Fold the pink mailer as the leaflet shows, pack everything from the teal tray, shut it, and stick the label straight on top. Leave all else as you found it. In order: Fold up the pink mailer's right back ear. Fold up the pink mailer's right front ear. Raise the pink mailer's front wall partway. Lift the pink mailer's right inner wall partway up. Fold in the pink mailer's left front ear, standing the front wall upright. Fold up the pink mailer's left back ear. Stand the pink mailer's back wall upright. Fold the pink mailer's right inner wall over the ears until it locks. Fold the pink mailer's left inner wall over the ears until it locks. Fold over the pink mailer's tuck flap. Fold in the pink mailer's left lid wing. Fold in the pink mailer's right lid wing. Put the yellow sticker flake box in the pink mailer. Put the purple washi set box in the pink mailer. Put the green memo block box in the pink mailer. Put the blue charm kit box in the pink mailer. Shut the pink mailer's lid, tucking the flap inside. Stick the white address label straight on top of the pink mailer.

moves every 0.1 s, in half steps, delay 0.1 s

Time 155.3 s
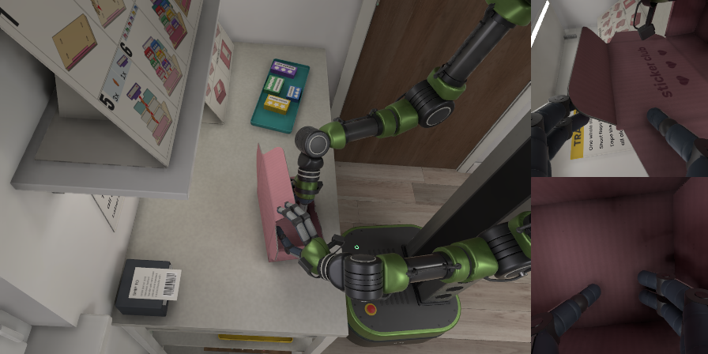C556 R538750391486599500484498599040t500471646i512528646m488528646e622684439 L524703355437509577487597478063t500538645i512457647m488460647e645686335

L504556496t500505501
L498566498493500507500t500508501i500507499
L492570501507498491500t500509501
L486568503518496476500t500509501i500510499
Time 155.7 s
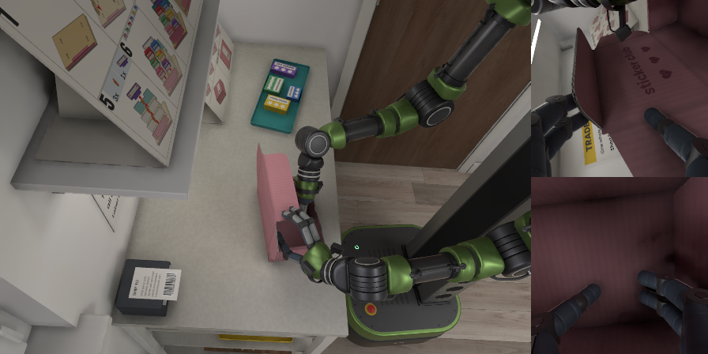C556 R538750391485599500484498599040t500471646i512528646m488528646e622684439 L526710354437508577474592469062t500536645i512454647m488460647e649686336

Rt500492501 L482562504525496466500t500509500i500511499
L481554506530496463500t500501500i500504500m500502500
L483542506528496464500t500489499i500503500m500508500
L485530505525496468500t500477496i500508499m500517499
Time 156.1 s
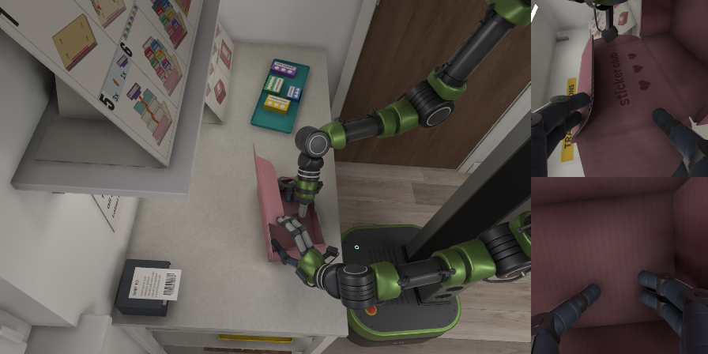C556 R538750391486599500484498599040t500471646i512528646m488528646e622684439 L524719354437508577488597480072t500545646i512461646m488451647e644686335

L492520503516498477500t500470492i500517497m500527497
Lt500507500i500498500m500509500
Lm500504500
Lt500521504m500498501
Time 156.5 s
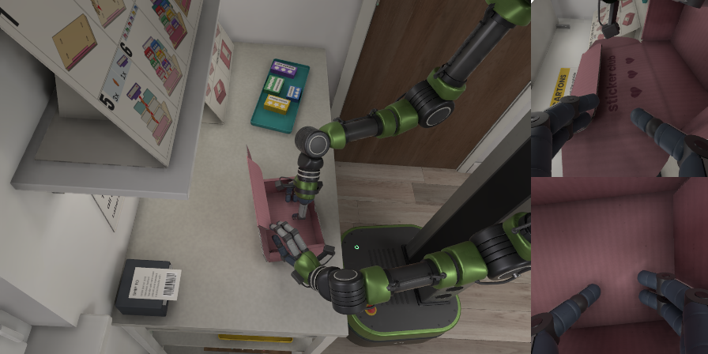C556 R538750391486599500484498599040t500471645i512528646m488528646e622684439 L522722355437508577501600490037t500521641i512471645m488463646e640686334

hold
hold
L496502502m500501500
L498502498
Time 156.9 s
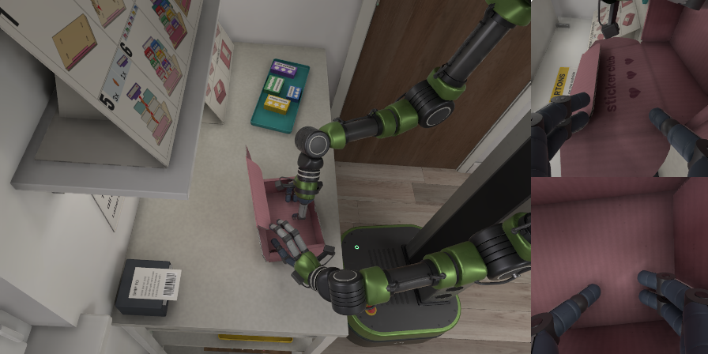C556 R538750391486599500484498599040t500471645i512528646m488528646e622684439 L522722355437508577502600491065t500541645i512460646m488459647e639686334

L512502479
L528502459
L540502440
L544502436
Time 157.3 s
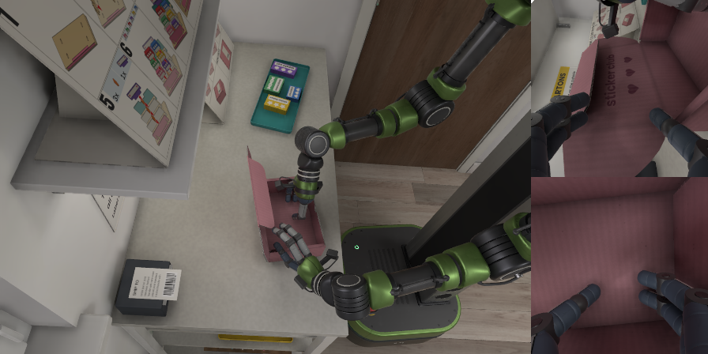C556 R538750391486599500484498599040t500471645i512528646m488528646e622684439 L525722351437509577503600491065t500541645i512460646m488459647e641686333

Rm500512503 L533502453
hold
Lm500499500
hold
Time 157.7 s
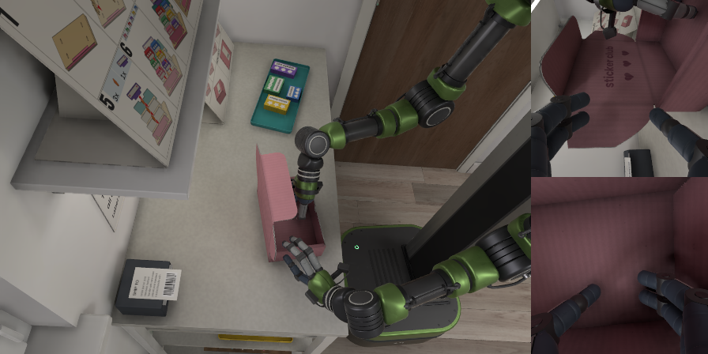C556 R538750391486599500484498599040t500471645i512528646m488528646e622684439 L530722344437509577503600491064t500541645i512460646m488460647e644686333

L498500500
hold
Rt500493502
L502502498505496492500t500492500i500508500m500508500
L509500495514490483500t500488500i500512500m500512500
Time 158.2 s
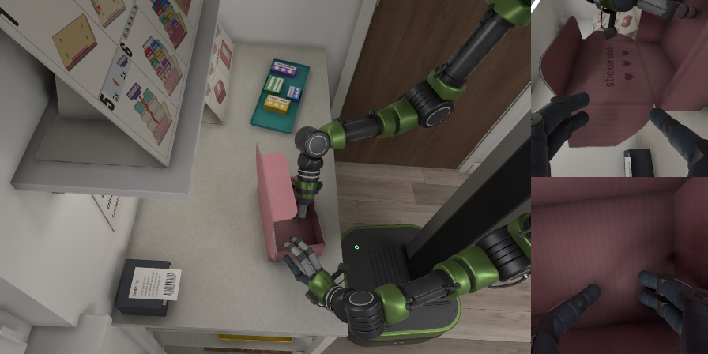C556 R538750391486599500484498599040t500471645i512528646m488528646e622684439 L530722344437509577503600491065t500541645i512460646m488459647e644686333

Rt500492502 L513500489521484474500m500512500
Rm500511504 L515502487527480466500t500492498i500506499m500506499
L511504485528480464500t500497500i500502500m500503500
L508508485528480462500t500492498i500506499m500507499
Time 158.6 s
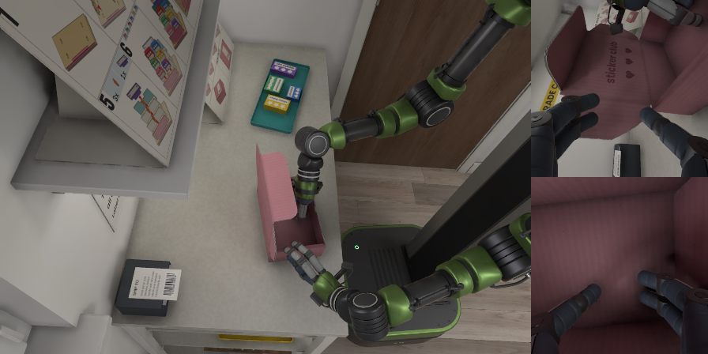C556 R538750391486599500484498599040t500471645i512528646m488528646e622684439 L532722342432509573514599501042t500530645i512471646m488470647e646686334

L504508484528480462500t500484496i500512498m500513497
L500510484528482462500t500501501i500500501m500500501
L496510483530482463500m500496501
L494512483528484462500
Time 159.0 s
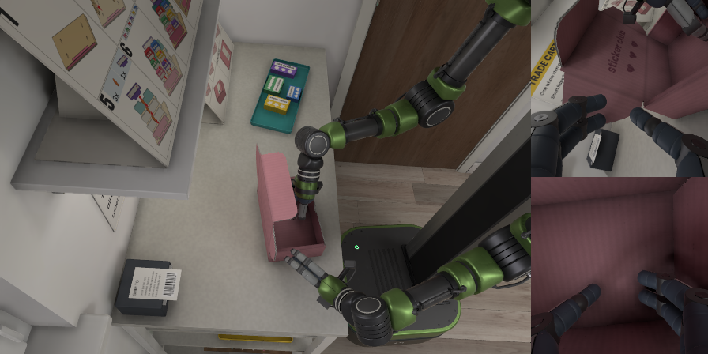C556 R538750391486599500484498599040t500471646i512528646m488528647e622684439 L533723339427513567533592519023t500519643i512478645m488479645e646686334

Rm500512503 L492512483528484460500
L490512483528484460500
L489512485528484460500
L487512487528486460500
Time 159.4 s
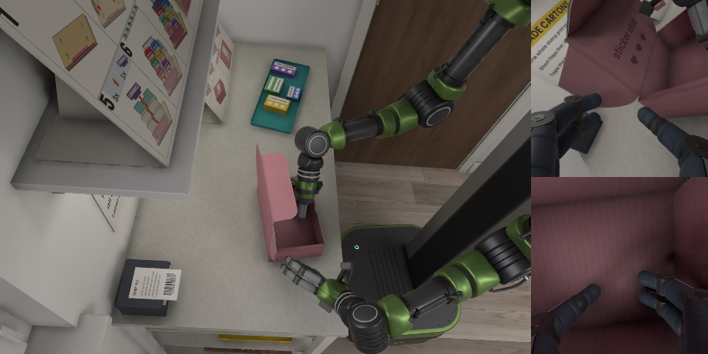C556 R538750391486599500484498599040t500471646i512528646m488528647e622684439 L532725336424519562549579537039t500528646i512473647m488472647e642686332

L485510487528486460500
L485510489528486460500
L483508490526486460500
L483506492526486458500
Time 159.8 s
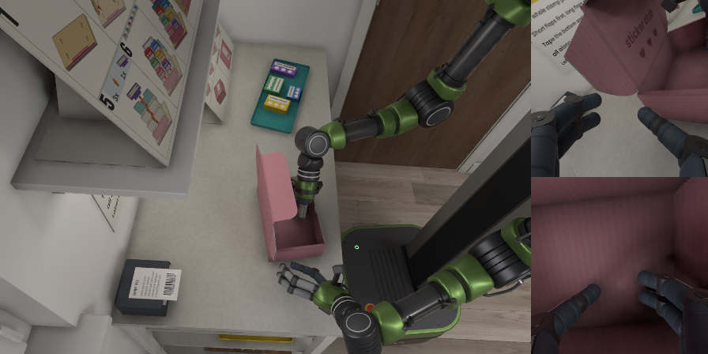C556 R538750391486599500484498599040t500471646i512528646m488528647e622684439 L531727334424526559561560552039t500529646i512472647m488472647e638685329

L480502496526488458500
L480502500526488458500
L477498506526488458500
Rt500492501 L477496512524486458500
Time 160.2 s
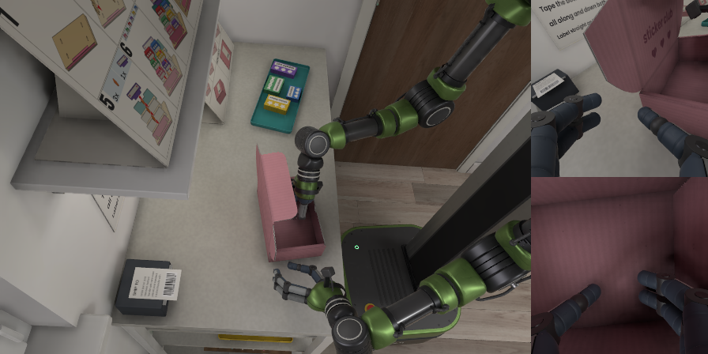C556 R538750391486599500484498599040t500471646i512528646m488528647e622684439 L528728333426534558567536564039t500529646i512472647m488472647e632684327

L476492520524486458500
L475488530522484458500
L477488546519486466500
L482494567
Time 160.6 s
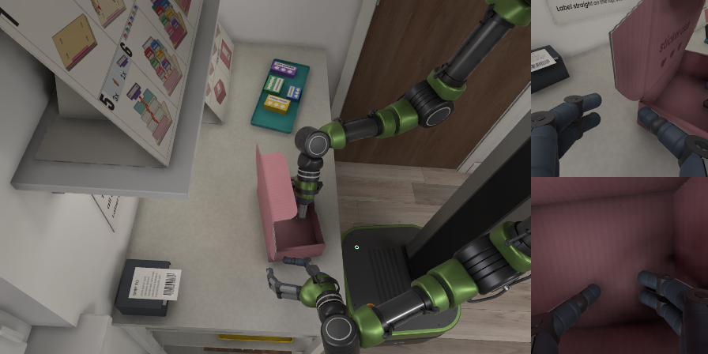C556 R538750391486599500484497599040t500471645i512528646m488528646e622684439 L524727335431543558568511573039t500529646i512472647m488472647e627683325

L499498568
L525500549502498496500
L547500531
L558500528
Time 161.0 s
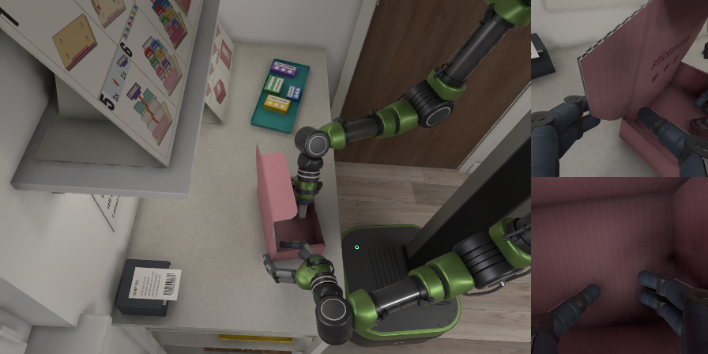C556 R538750391486599500484497599040t500471645i512528646m488528646e622684439 L524726345433547557565501576039t500529646i512472647m488472647e629683328

L557500538
Rt500492502 L547500551m500504499
L534500564
L515500574i500503499m500507499
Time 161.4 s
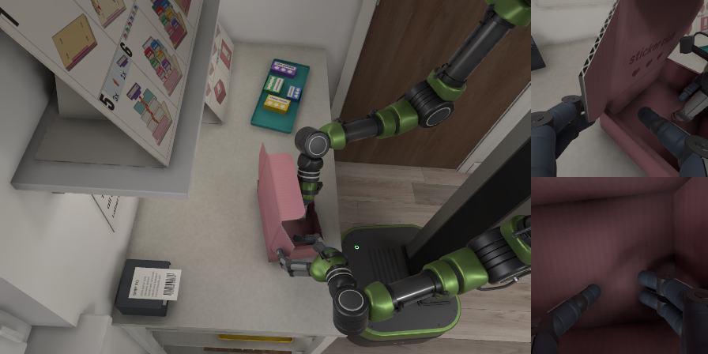C556 R538750391486599501484497599040t500471645i512528646m488529646e622684439 L533726350432547557564500577043t500529646i512469647m488467647e639686332

L497500576i500505499m500506499
Rt500491502m500511503 L479500572i500507499m500502500
L468502563i500511498m500499500
L457502550i500510498
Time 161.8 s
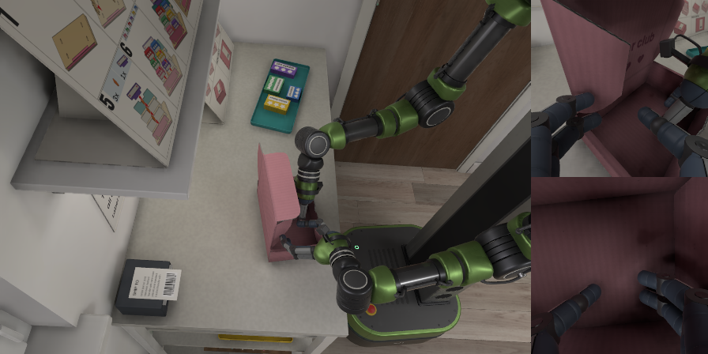C556 R538750391486599500484497599040t500471645i512528646m488529646e622684439 L534726361432547557564500577041t500529646i512467647m488474646e643686335

L455502534
Rm500511503 L456500518i500503500
L467500509
L478498504i500499501
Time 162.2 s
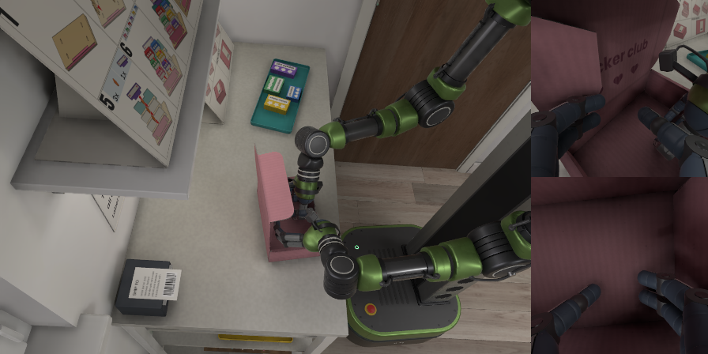C556 R538750391486599500484498599040t500471646i512528646m488528646e622684439 L528726367432547557565500576037t500529646i512477645m488472646e638685334

L488500501i500497501
R504530504500498500500 Li500496502
L498500500i500495502
L502502500i500494502
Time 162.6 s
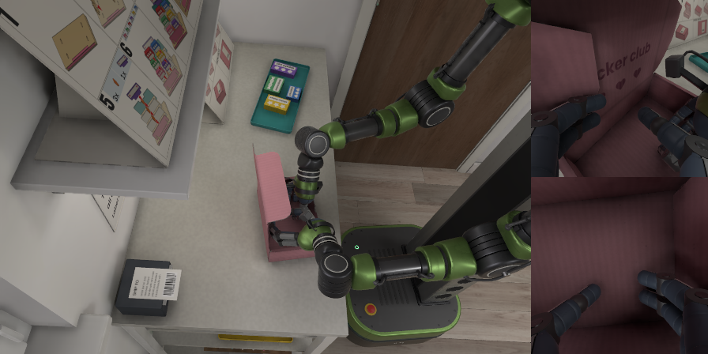C556 R538750391486599500484498599040t500471646i512528646m488528646e622684439 L525725368433547557565500576037t500529646i512477645m488472646e635685334

L523502486i500493501
L552504461i500493501
L564504438
L550502422i500495500
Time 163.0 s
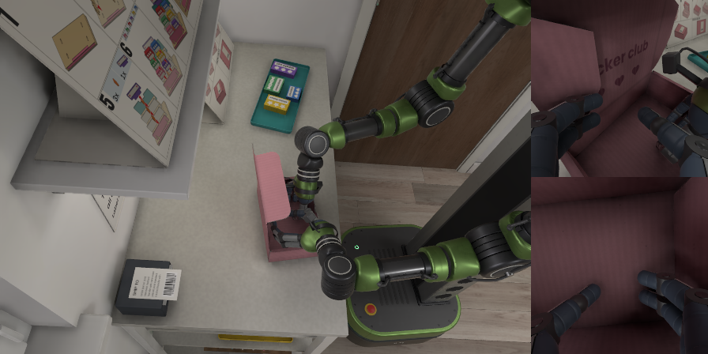C556 R538750391486599500484498599040t500471646i512528646m488528646e622684439 L528725366433547557565500576039t500529646i512473647m488472646e638685334

L526502418i500497500
L510502417i500500499
L503502430i500503500
L500502456
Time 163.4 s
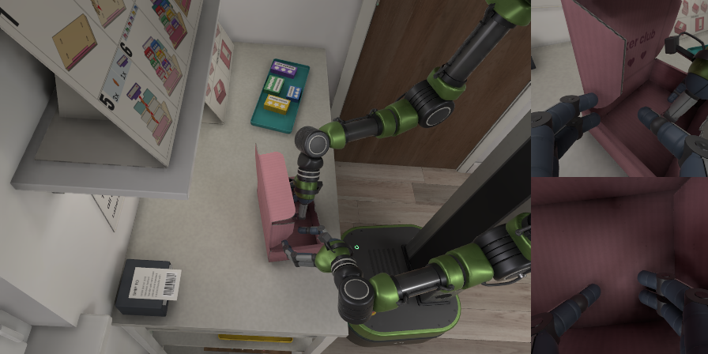C556 R538750391486599500484498599040t500471646i512528646m488528646e622684439 L535726353432546557565500576041t500529646i512469647m488472646e642686333

hold
Li500501500
hold
hold
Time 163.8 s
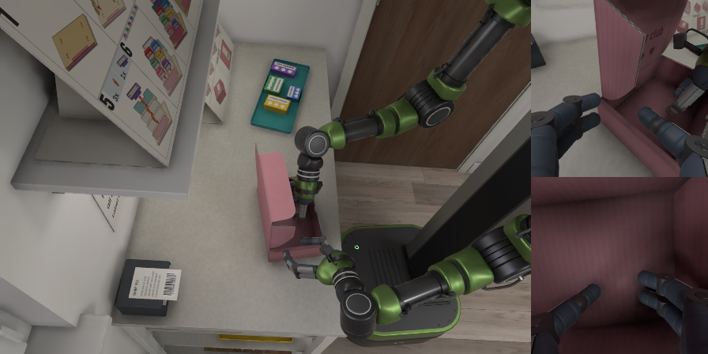C556 R538750391486599500484498599040t500471646i512528646m488528646e622684439 L535726347433546557565500576040t500529646i512472647m488472646e641686332

R504510504t500491501 L521494512495494485500
R504490502500498502500 L542486522491488471500
R507474491491492511500 L557482534488484461500
R510458479482484522500t500496500 L558480540488480457500
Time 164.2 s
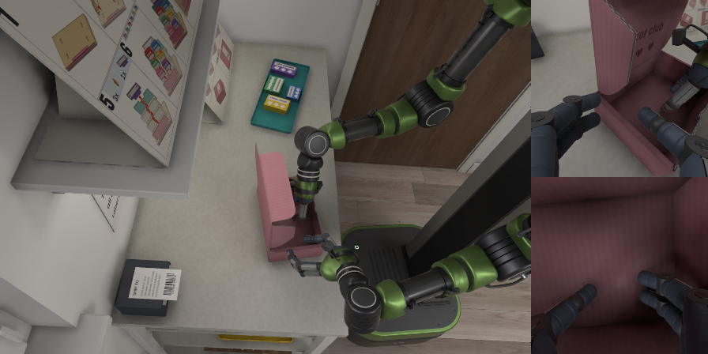C556 R538750391486599500484498599048t500465646i512528646m488532648e623684439 L539725349435554553562496579040t500529646i512472647m488472646e644686334

R514444477477478530500t500505499m500498499 L556484542488476457500
R515436485477476534500t500508499m500492498 L550490545488474459500
R510434505478474536500m500491497 L536498548488472459500
R502434524482474538500m500493498 L523506550488472461500
